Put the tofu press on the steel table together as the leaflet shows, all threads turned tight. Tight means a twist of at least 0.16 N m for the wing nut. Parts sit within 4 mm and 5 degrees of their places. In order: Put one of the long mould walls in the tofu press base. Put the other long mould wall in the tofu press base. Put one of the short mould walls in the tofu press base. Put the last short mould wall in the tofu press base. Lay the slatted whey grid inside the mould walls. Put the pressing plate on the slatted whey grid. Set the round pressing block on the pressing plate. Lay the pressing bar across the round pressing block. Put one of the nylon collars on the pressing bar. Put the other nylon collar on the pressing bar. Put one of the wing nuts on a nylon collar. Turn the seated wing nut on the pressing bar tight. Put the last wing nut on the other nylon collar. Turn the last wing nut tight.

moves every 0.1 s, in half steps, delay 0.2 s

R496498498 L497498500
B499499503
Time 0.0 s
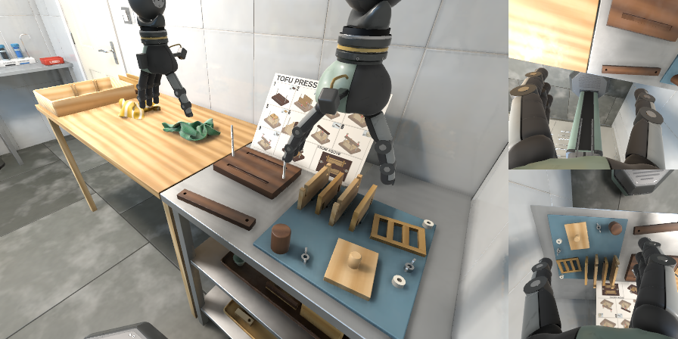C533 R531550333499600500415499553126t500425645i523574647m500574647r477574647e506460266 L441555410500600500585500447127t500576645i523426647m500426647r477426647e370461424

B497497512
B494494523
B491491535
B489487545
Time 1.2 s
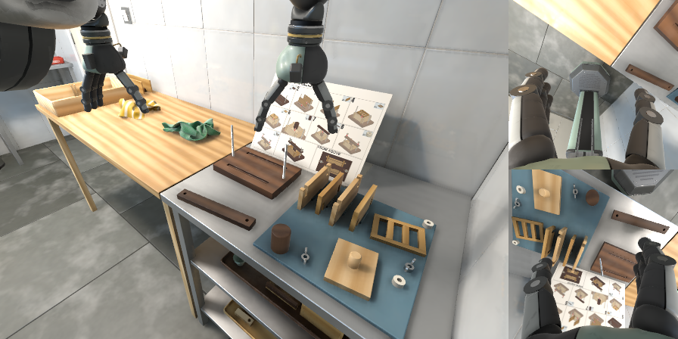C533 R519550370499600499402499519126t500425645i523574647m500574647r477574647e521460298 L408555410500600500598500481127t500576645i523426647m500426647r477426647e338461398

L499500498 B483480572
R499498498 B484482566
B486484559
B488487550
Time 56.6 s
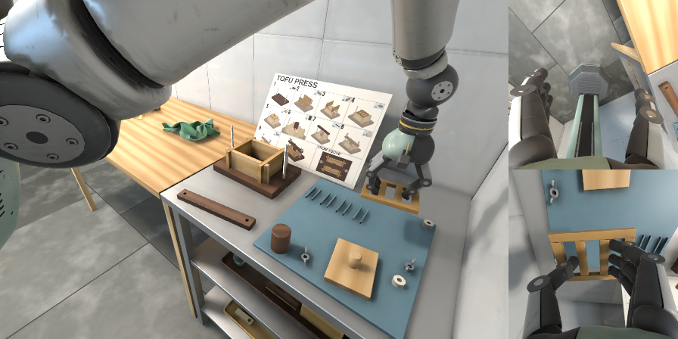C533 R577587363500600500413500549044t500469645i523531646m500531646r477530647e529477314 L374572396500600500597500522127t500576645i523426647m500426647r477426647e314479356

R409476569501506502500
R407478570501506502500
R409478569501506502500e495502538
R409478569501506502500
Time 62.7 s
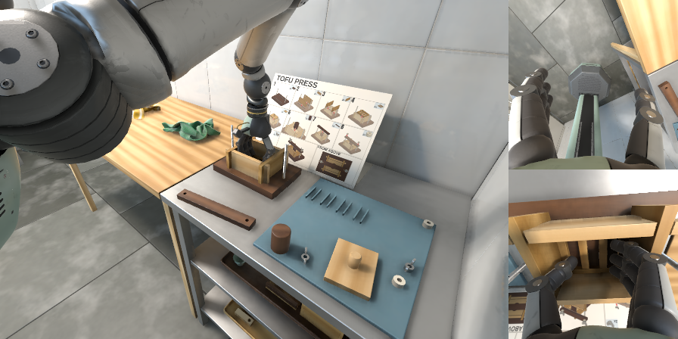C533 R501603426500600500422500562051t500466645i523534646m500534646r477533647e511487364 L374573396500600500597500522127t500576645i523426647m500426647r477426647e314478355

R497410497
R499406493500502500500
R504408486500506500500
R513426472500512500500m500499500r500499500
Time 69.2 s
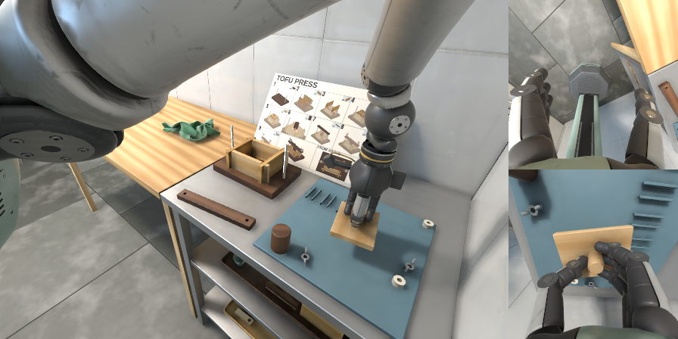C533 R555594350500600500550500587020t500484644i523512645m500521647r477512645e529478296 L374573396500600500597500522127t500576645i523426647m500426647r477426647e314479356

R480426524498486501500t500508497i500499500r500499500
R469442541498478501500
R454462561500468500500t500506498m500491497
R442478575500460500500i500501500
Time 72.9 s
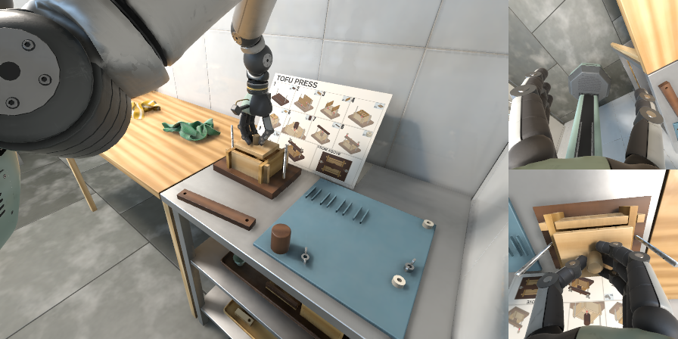C533 R501587425500600499423500563020t500483645i523513645m500520647r477513645e507475359 L374573396500600500597500522127t500576645i523426647m500426647r477426647e314479355

R497518497
R497524497
R497528497500500500500
R499532496
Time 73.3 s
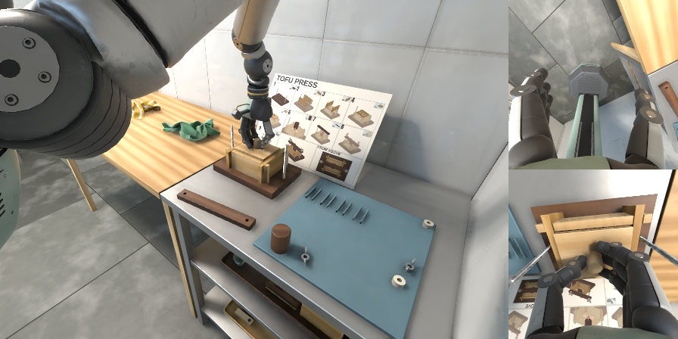C533 R501591425500600499423501564020t500483645i523513645m500520647r477513645e507477361 L374573396500600500597500522127t500576645i523426647m500426647r477426647e314479355

R499532498
R499530498
R499524496
R497514497
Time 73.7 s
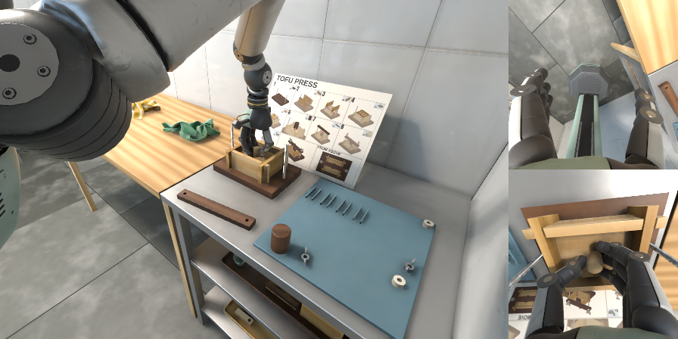C533 R501598425500600498423501564020t500483645i523513645m500520647r477513645e507481363 L374573396500600500597500522127t500576645i523426647m500426647r477426647e314479355

R497506497
hold
hold
Rt500502499m500495498
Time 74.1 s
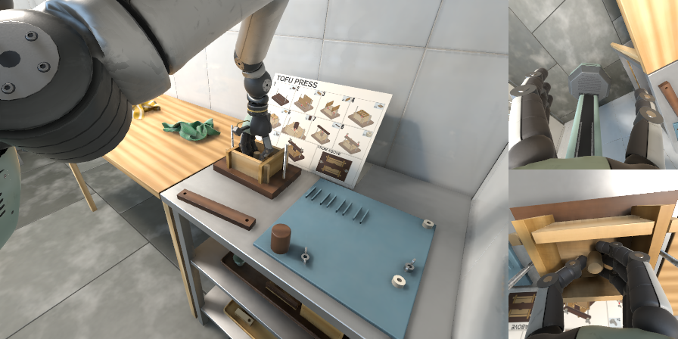C533 R501602425500600499423501564020t500483645i523513645m500520647r477513645e507483364 L374572396500600500597500522127t500576645i523426647m500426647r477426647e314479355

Rt500501500m500499500
Rt500499500i500501500m500501500r500501500
Rt500499500
Rt500499500i500502500m500501500r500502500
Rt500498500i500502500m500501500r500502500
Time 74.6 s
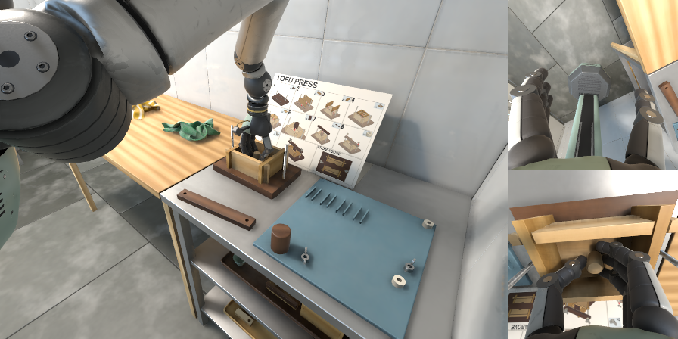C533 R501602425500600499423501564022t500482645i523513645m500521647r477514645e507483364 L374573396500600500597500522127t500576645i523426647m500426647r477426647e314479355

Rt500494500i500506500m500505500r500506500
Rt500493500i500509501m500508500r500508501
Rm500508499r500508501
Ri500506501m500506499
Rm500502500
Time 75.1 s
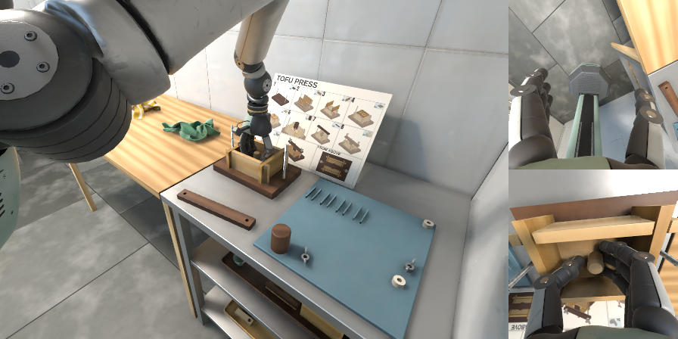C533 R501602425500600498423501564032t500476645i523520646m500526647r477520646e507483364 L374573396500600500597500522127t500576645i523426647m500426647r477426647e314479355

R499498498m500498500r500502500
R499492498m500496500
R497482497m500495500
R498468494
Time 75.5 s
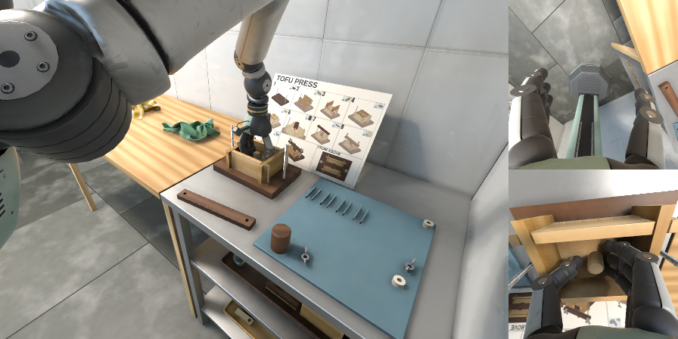C533 R501602425500600498423501564037t500474645i523524646m500528647r477524646e507483364 L374573396500600500597500522127t500576645i523426647m500426647r477426647e314479355

R500454490m500498500
R502446477t500499500i500502500m500501500r500501500
R506444459500498500500m500501500
R511452434500496500500t500497500i500503500m500503500r500503500e527468442
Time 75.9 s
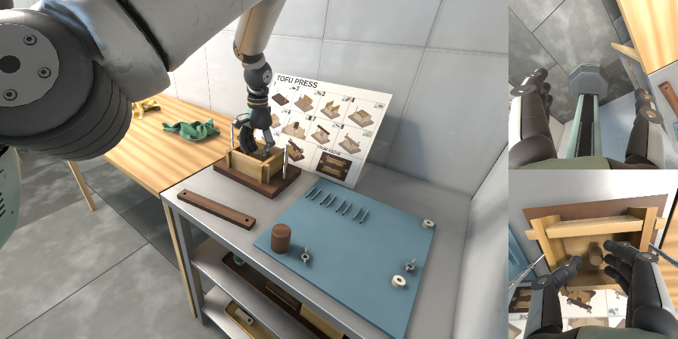C533 R501597424500600499423501564033t500474645i523524646m500525646r477524646e508480362 L374573396500600500597500522127t500576645i523426647m500426647r477426647e314479355

R514468412500496500500m500502500e537476429
R514480396500496500500t500497500i500503500m500503500r500503500e544486415
R516488389500494500500t500497500e542490409
R517490384500494500500t500497500i500503500m500503500r500503500e531484405
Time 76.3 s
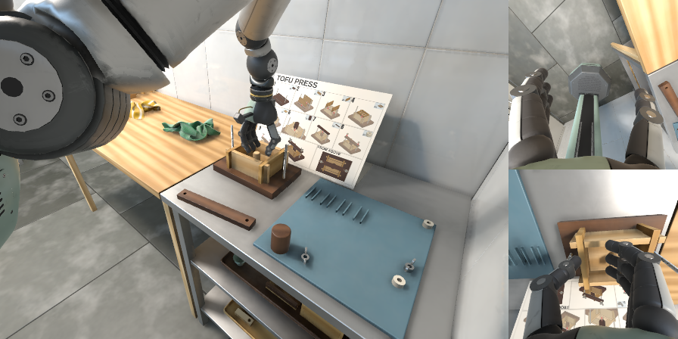C533 R503587409500600499422500562037t500472645i523527646m500527647r477527646e515474348 L374572396500600500597500522127t500576645i523426647m500426647r477426647e314478355

R515490385500494500500t500497500i500503500m500503500r500503500e515472408
R517490384500494500500t500497500e503464408
R515492385500494500500t500497500i500503500m500503500r500503500e492462411
R515492385500494500500t500497500e484462410
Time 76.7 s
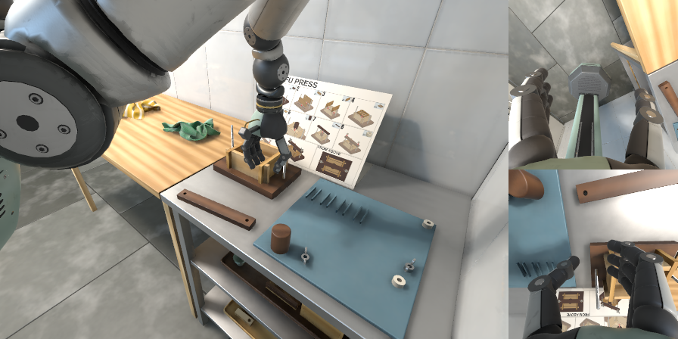C533 R507585384499600500419499558043t500469645i523530647m500530647r477530646e522470326 L374572396500600500597500522127t500576645i523426647m500426647r477426647e314479355

R517492384500496500500t500496500i500504500m500504500r500504500e486476400
R517498394501496502500t500497500i500502500m500502500r500503500e492494401
R514508409501496502500t500496500i500503500m500503500r500503500e499512413
R509518431498496501500e507522442
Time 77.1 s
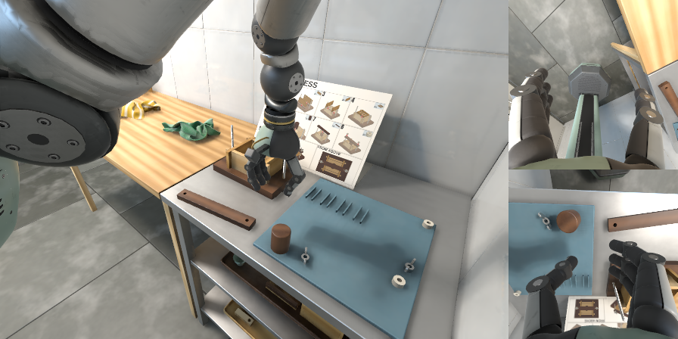C533 R510584359499600501416498555050t500466645i523533647m500533647r477533646e519462305 L374573396500600500597500522127t500576645i523426647m500426647r477426647e314479356

R506530454i500502500m500502500r500502500e511522476
R504536473e515518503
R500538487e518520516
R499530496i500501500m500501500
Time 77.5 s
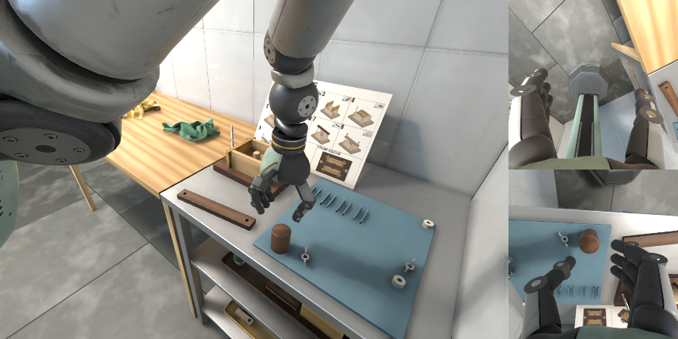C533 R512589346497600501415497553054t500463645i523535646m500535647r477535646e520465290 L374572395500600500597500522127t500576645i523426647m500426647r477426647e314479356

R499522498
R499510498
hold
hold
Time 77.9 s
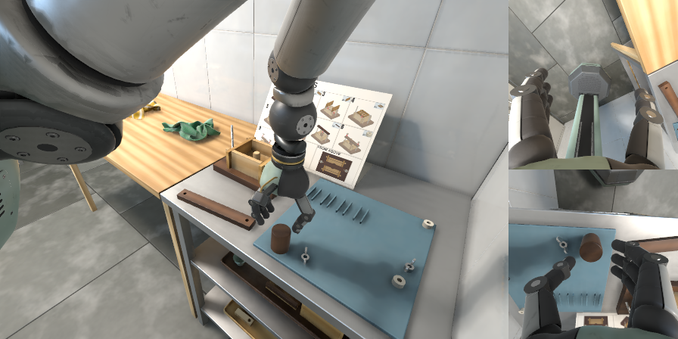C533 R512596346498600501415497553055t500463645i523536646m500536646r477536646e523469293 L374573396500600500597500522127t500576645i523426647m500426647r477426647e314479356

hold
R500508497
R502518496
R503528497
R503532497
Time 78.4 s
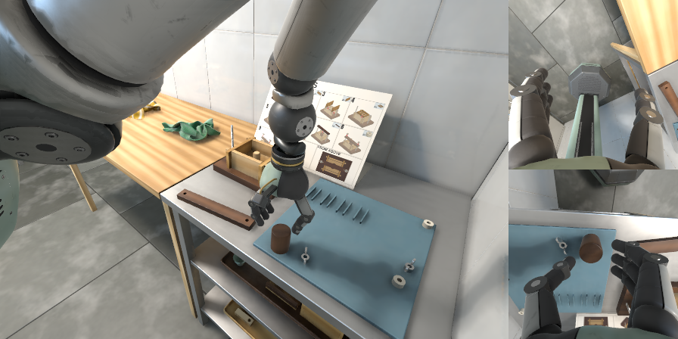C533 R512597346498600501415498553055t500463645i523536646m500536646r477536646e524470294 L374572396500600500597500522127t500576645i523426647m500426647r477426647e314479356

R500528497500498500500
R499518498
R499508498502500499500
hold
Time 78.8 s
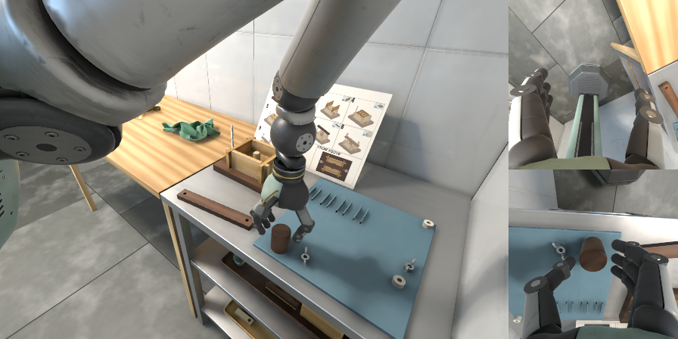C533 R513603346498600501415498553055t500463645i523536646m500536646r477536646e526474297 L374573396500600500597500522127t500576645i523426647m500426647r477426647e314479356

R497498497
Rt500502500i500498500m500498500r500499500
Rt500505500i500495500m500495500r500495500
Ri500492500m500492500r500492500
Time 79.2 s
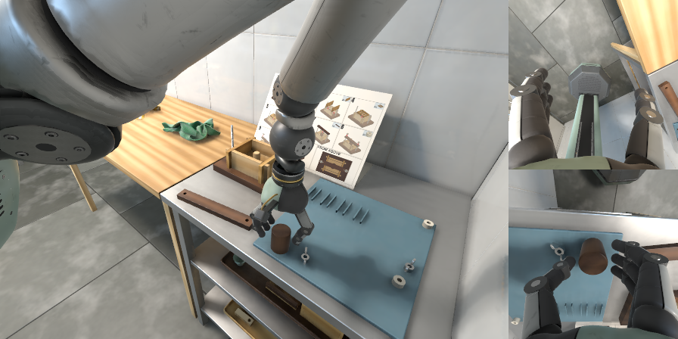C533 R513604346498600501415498552055t500463645i523536646m500536646r477536646e527474298 L374573396500600500597500522127t500576645i523426647m500426647r477426647e314479356

Rt500505500i500495500m500495500r500495500
Rt500505500i500495500m500495500r500495500
Rt500506500i500496500m500496500r500496500
Rt500503499i500499500m500498500r500499500
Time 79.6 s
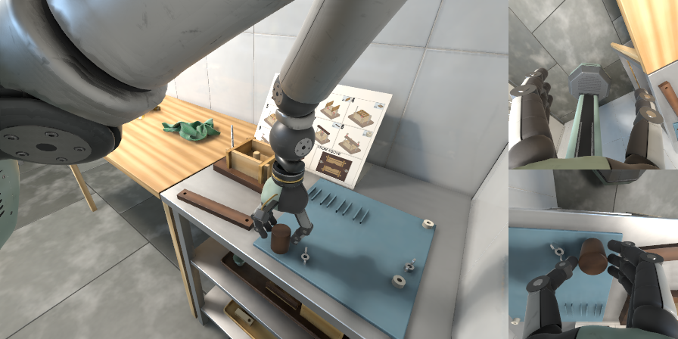C533 R513605346498600501415498552045t500467645i523530647m500530647r477530646e527474298 L374573396500600500597500522127t500576645i523426647m500426647r477426647e314479356

Rt500513497i500494499m500493499r500494499
R499496498t500522493i500490498m500488497r500490498
R499488498t500522492i500489497m500486496r500489497
R497476497t500518494i500491498m500483496r500492498
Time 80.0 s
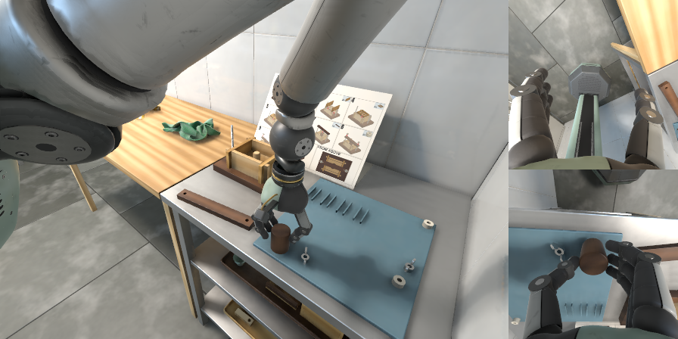C533 R513604346498600501415498552039t500472645i523525646m500529647r477526646e527474298 L374573396500600500597500522127t500576645i523426647m500426647r477426647e314479356

R499458498t500511497i500497500m500485497r500496500
R500442500t500507498i500499500m500487497r500498500
R498432510500498500500t500504499i500502500m500489498r500500501
R493430526500496500500t500503500i500503501m500490499r500501501
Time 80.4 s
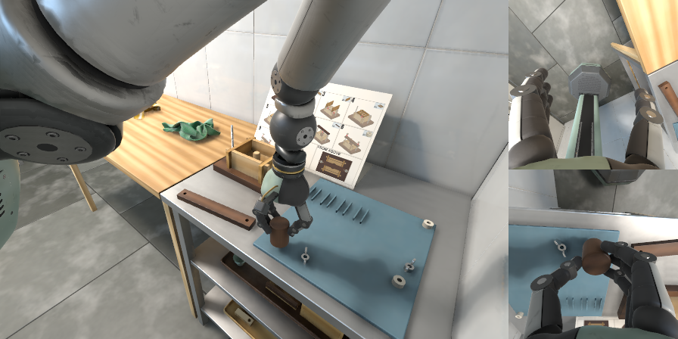C533 R513598346498600501415498552038t500475644i523520645m500531647r477521645e525471295 L374573396500600500597500522127t500576645i523426647m500426647r477426647e314479356

R489442547500492500500t500502500i500504501m500491499r500502501
R487458567500490500500t500501500i500502501m500492499r500503500
R486472588498488501500t500501500r500502500
R483480603500486500500i500501500
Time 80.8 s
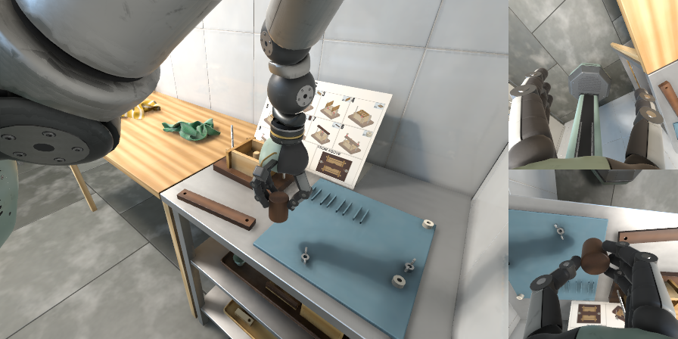C533 R512585354498600501413498549040t500473645i523523646m500530647r477522646e520465293 L374572395500600500597500522127t500576645i523426647m500426647r477426647e314479356

R480486609500484500500t500501500m500494499r500501500
R479486607500484500500i500501500
R479486607500484500500
R480484609502484499500
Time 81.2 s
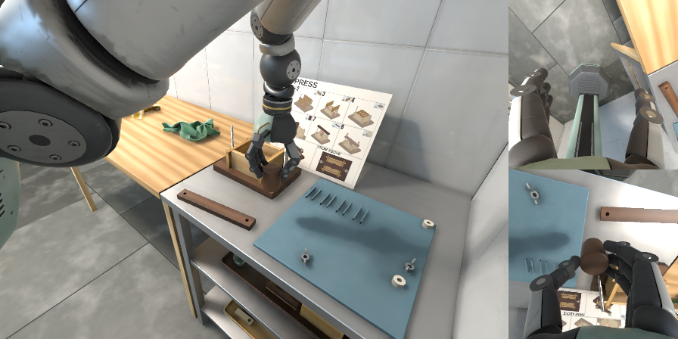C533 R509581376498600500408498539040t500471645i523524646m500529647r477524646e525470310 L374573396500600500597500522127t500576645i523426647m500426647r477426647e314479356

R480484606503484500500e486520597
R481486603503486500500e469502595
R481486600502486499500t500503499
R479490602502486499500
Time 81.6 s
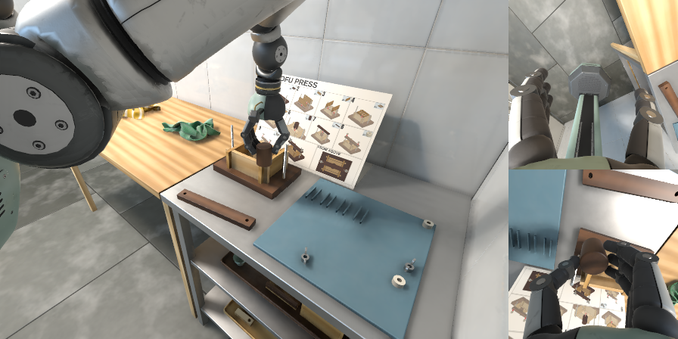C533 R505578400497600500404498528040t500471645i523524646m500529647r477525646e525476331 L374573396500600500597500522127t500576645i523426647m500426647r477426647e314479355

R480500586501486502500
R486510568501488502500m500493498
R491518543t500504499i500499500r500499500
R495520522503496500500t500505499
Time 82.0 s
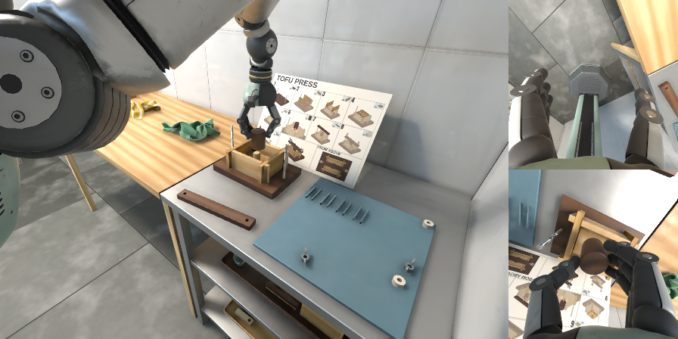C533 R502578418498600499402498520040t500471645i523524646m500529647r477525646e514474350 L374573396500600500597500522127t500576645i523426647m500426647r477426647e314478355

R498516507t500506499m500493499r500498500
R499512498i500499500
Rm500494499
Rt500504499r500501500
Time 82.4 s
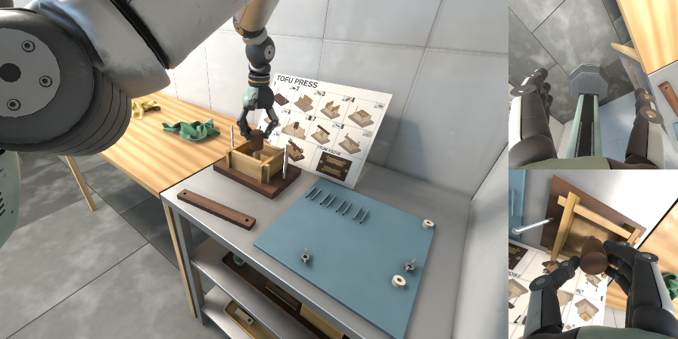C533 R501582425497600500401497516040t500471645i523523646m500528647r477523646e510476357 L374573396500600500597500522127t500576645i523426647m500426647r477426647e314478355

R499498498t500503499i500501500m500494499
Rt500502499
Rm500495499r500501500
hold
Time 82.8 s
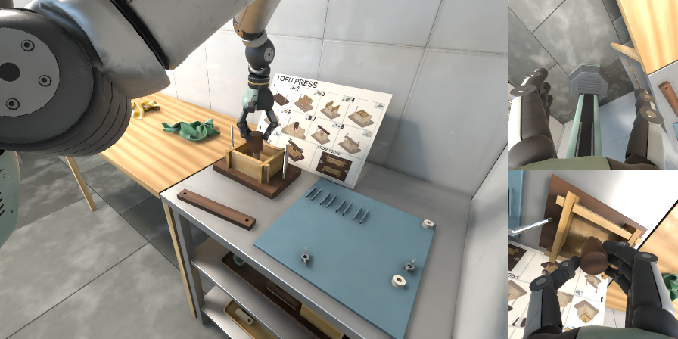C533 R500583425497600500401497516040t500471645i523523646m500529647r477523646e511477357 L374573396500600500597500522127t500576645i523426647m500426647r477426647e314478355

R499496496t500505499m500493498
Rt500507499i500499500m500492498r500498500
Ri500498499
hold
R500500497t500506499i500499500m500493499
R502506496501500502500t500504499i500501501m500494499r500501500
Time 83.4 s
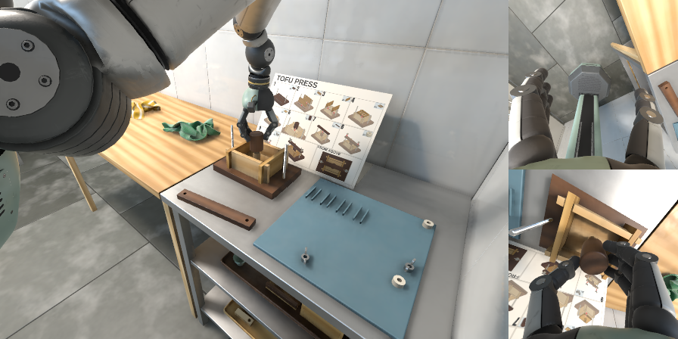C533 R501583425497600500401497516039t500472645i523523646m500528647r477523646e511477357 L374573396500600500597500522127t500576645i523426647m500426647r477426647e314478355

R502510496t500503499
R499512496501500502500m500494499r500502500
R499516496501502502500t500502500i500501500
R499522496m500495499
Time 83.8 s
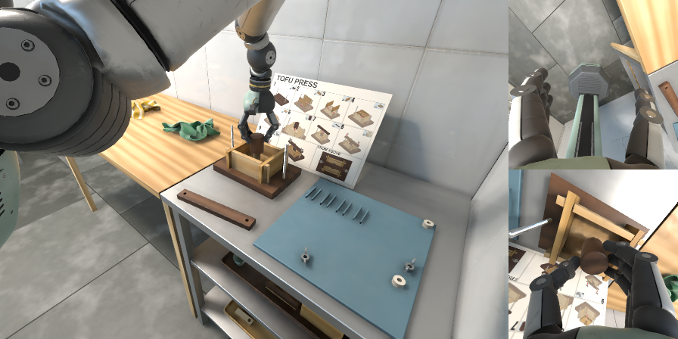C533 R501585425496600501401496516040t500472645i523523646m500529647r477523646e512478356 L374573396500600500597500522127t500576645i523426647m500426647r477426647e314478355

R499526498
R499528498t500503499m500495499
R497524497
R497514497
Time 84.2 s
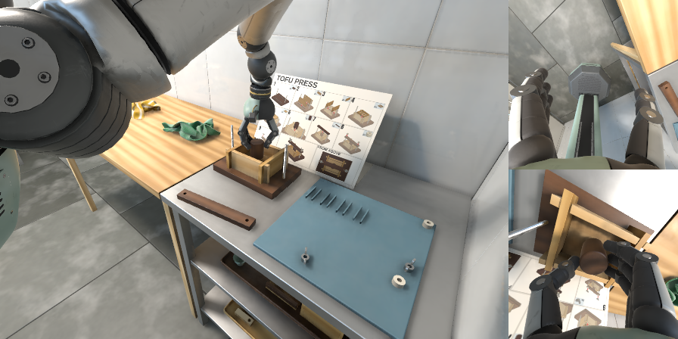C533 R501590425496600501401496516040t500471646i523524646m500529647r477524646e512480358 L374573396500600500597500522127t500576645i523426647m500426647r477426647e314478355

R497504497t500504499m500493498
Rt500505499i500499500r500499500
hold
Rt500506499
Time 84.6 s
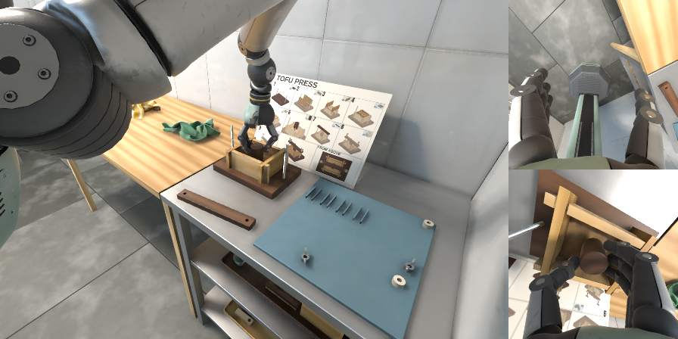C533 R501594425496600501401496517040t500471645i523524646m500528647r477524646e512482359 L374573396500600500597500522127t500576645i523426647m500426647r477426647e314478355

R500498497t500505499m500494499
Rt500502500m500497500
Rt500499500i500501500m500499500r500501500
Rm500501500
Rt500498500i500502500r500502500
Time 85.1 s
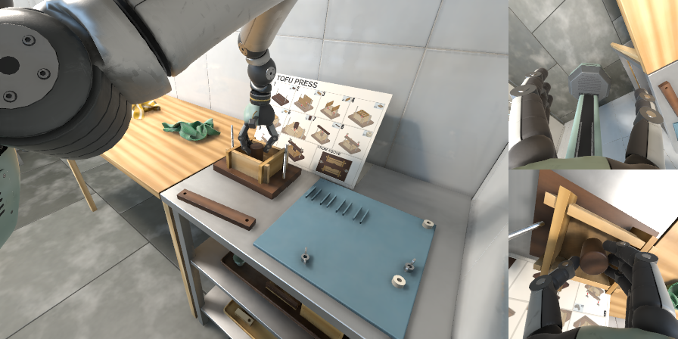C533 R501594425496600501401496516040t500471645i523523646m500529647r477523646e512482359 L374573396500600500597500522127t500576645i523426647m500426647r477426647e314478355

Ri500502500m500501500r500502500
Rt500497500i500503500m500502500r500503500
Rt500494500i500508500m500505500r500508500
Rt500494499i500510500m500506499r500509500
Ri500508500m500504499
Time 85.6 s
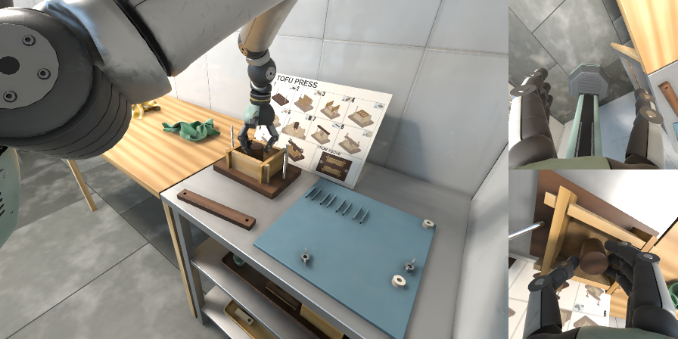C533 R501594425496600501401496517044t500469645i523525646m500531647r477526646e512482359 L374573396500600500597500522127t500576645i523426647m500426647r477426647e314478355

Rt500497500
Rt500499500
R497496497
R497488497m500499500
R499480498
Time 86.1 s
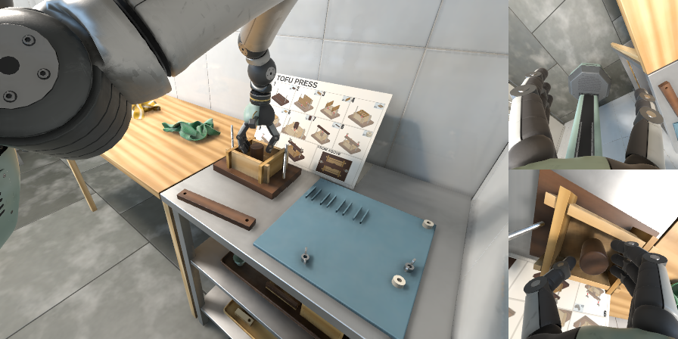C533 R501594425496600501401496517055t500463645i523534646m500536646r477534646e513482359 L374573396500600500597500522127t500576645i523426647m500426647r477426647e314478355

R498466494500498500500
R495454491500496500500
R486452480500486500500
R478462466500476500500t500501500i500499500m500499500r500499500
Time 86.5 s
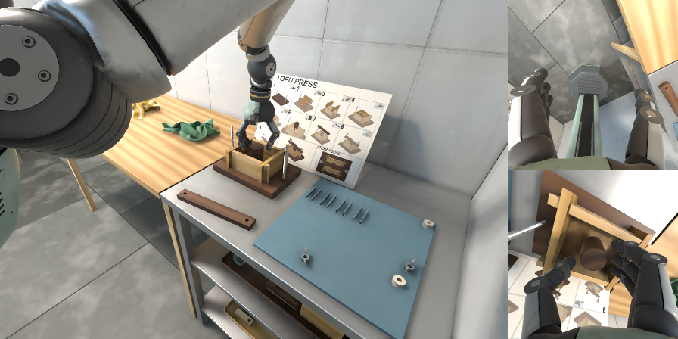C533 R501590425496600501401496516054t500463645i523535646m500535646r477534646e513481357 L374573396500600500597500522127t500576645i523426647m500426647r477426647e314478355

R465482451502464499500t500503500
R456504433500452497500t500501500
R447520422500444497500t500502500
R443530417500440497500t500505499i500497500m500497500r500497500
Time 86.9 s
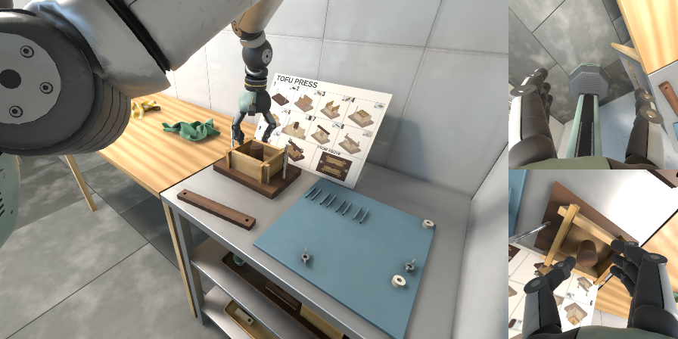C533 R496583419496600501400496499053t500464645i523534646m500535646r477534646e514476351 L374573396500600500597500522127t500576645i523426647m500426647r477426647e314478355

R441534414500436497500t500501500i500498500m500498500r500499500
R440536413499436498500t500504500i500498500m500498500r500498500
R442534416499438498500t500500501
R446534420500442500500e490498513
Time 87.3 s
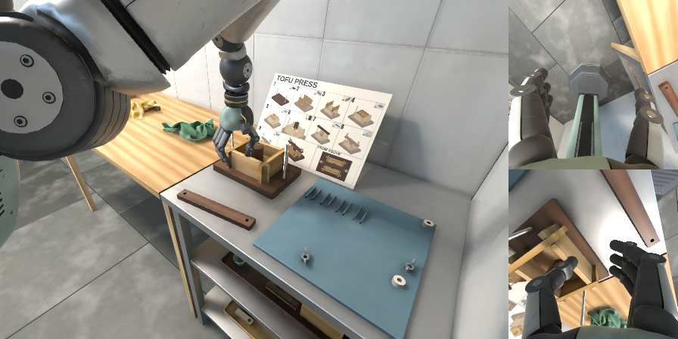C533 R486588404497600500408498461049t500466645i523533647m500533646r477533646e516474347 L374572396500600500597500522127t500576645i523426647m500426647r477426647e314478355

R453538430500450500500i500499500m500499500e486502521
R463540445500460500500e487512528
R473538463498472501500m500499500e491520530
R484532480498486501500e494522528
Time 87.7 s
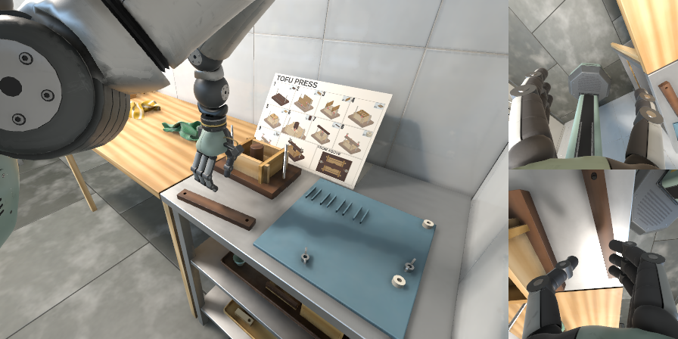C533 R473598385499600499437498422048t500467645i523532647m500532646r477532647e515474349 L374573396500600500597500522127t500576645i523426647m500426647r477426647e314478356

R494526489500494500500
R498516494
R499508496
R499500498
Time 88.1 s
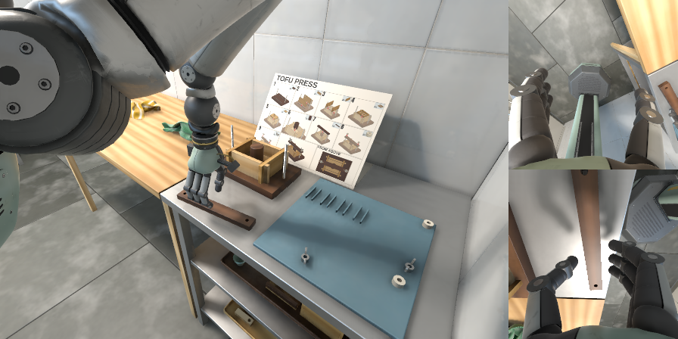C533 R470605380499600498449498414047t500467645i523531647m500532647r477532647e514478354 L374573396500600500597500522127t500576645i523426647m500426647r477426647e314478356

R499498498
hold
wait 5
R503506497
R506514495
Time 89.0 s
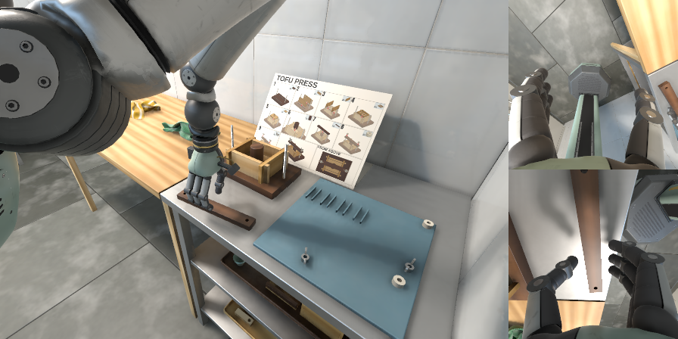C533 R470607379499600498449498414047t500467645i523531647m500532647r477532647e514479355 L374573396500600500597500522127t500576645i523426647m500426647r477426647e314478356

R506526495
R503532497500500500500
R500530497
R500522497t500503499i500498500m500498500r500498500
